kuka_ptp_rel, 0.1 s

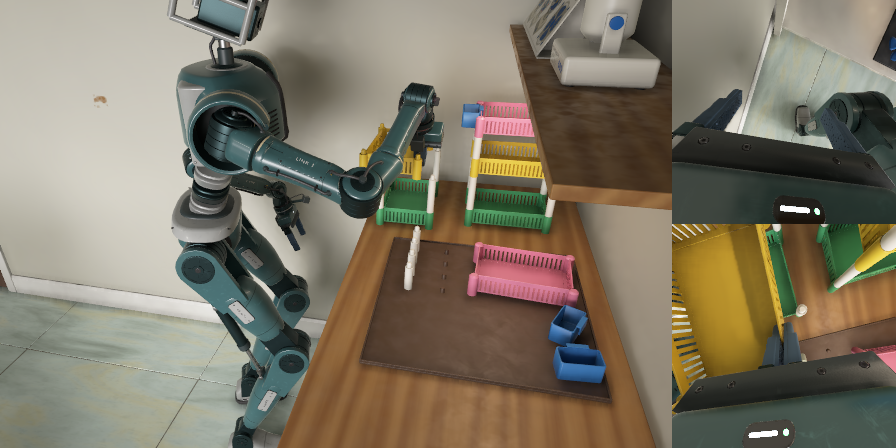R joints 70 27 -55 95 -103 92 -9, 508 -52 1016, 14 38 -91, 93 -35 0, 3. L joints -39 1 22 97 -143 47 -47, 167 331 560, 35 -11 -93, -17 -98 5, 110. Torso joints 391. Base. Camera 223 -1310 1554, 4 87 -50, 100 -6 -2

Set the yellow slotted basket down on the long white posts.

R: PTP_REL {A1 0.45, A2 -2.32, A3 -0.77, A4 -2.37, A5 -0.35, A6 -0.76, A7 -1.20}
R: GRIP(0.0)
L: PTP_REL {A1 -0.03, A2 -0.04, A3 0.00, A4 0.06, A5 -0.06, A6 0.00, A7 0.03}
